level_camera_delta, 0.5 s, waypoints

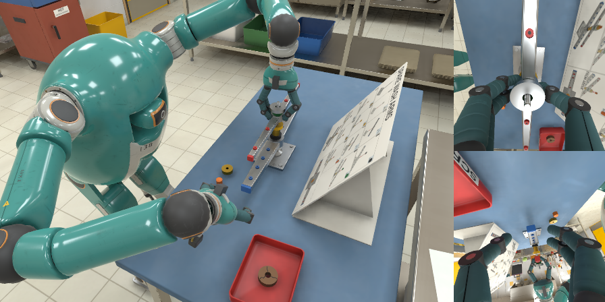R -13 551 459, 27 70 66, -85 -15 50, 58, tips 0 -38 146, 12 37 146, -12 37 147. L 124 511 738, 1 100 0, 89 -1 -46, 26, tips 0 21 144, 12 -22 146, -12 -21 146. Base. Camera 663, -2 66 76, 100 4 0

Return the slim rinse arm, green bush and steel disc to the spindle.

R500500500t500500500i500500500m500500500 L499516500500500500486t500479491i500518494m500516495
